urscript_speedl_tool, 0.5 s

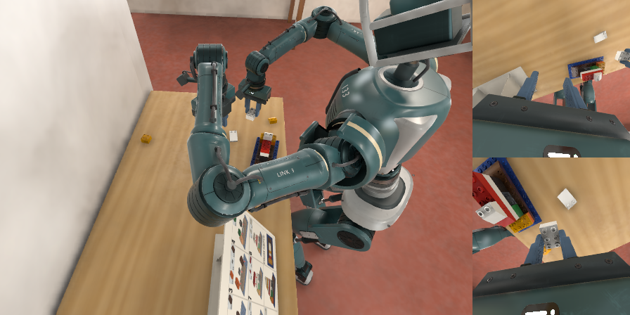R 73 675 747, -1 100 1, -89 -1 45, 30. L -48 512 498, 1 100 1, 65 -1 76, 50. Base. Camera 815, 1 79 61, 100 -2 0

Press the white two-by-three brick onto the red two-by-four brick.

speedl(in_tool([0.161, -0.165, -0.061, -0.01, 0.01, -0.37]), a=5) # right
rq_move(254) # right
speedl(in_tool([0.000, 0.000, 0.000, 0.00, 0.00, 0.00]), a=5) # left
rq_move(138) # left
set_base([0.000, 0.000, 0.000])
